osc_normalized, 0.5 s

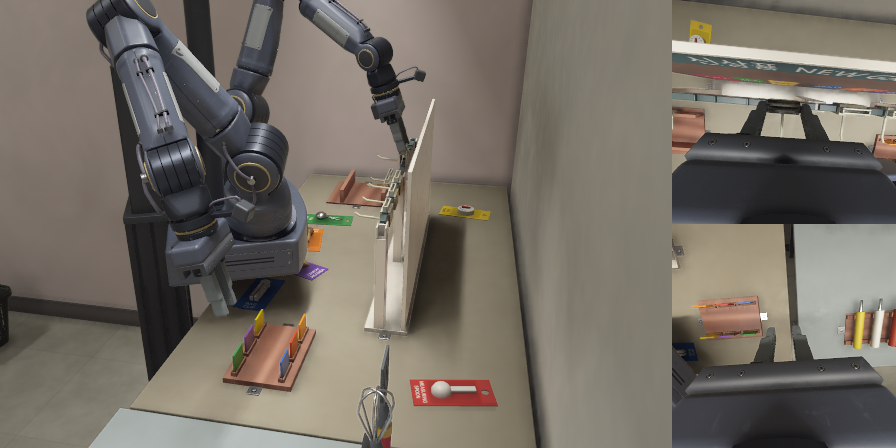R -27 -503 223, 23 -11 -97, -40 -91 0, 24. L 435 44 296, 30 -14 -94, -41 -91 0, 49. Base. Camera -27 -1351 717, 19 90 -40, 98 -21 0

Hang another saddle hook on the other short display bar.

[0.000, 0.000, 0.000, 0.000, 0.000, 0.000, 0.57, 0.002, 0.003, -0.079, 0.000, 0.000, 0.000, 0.45, 0.000, 0.000, 0.000]
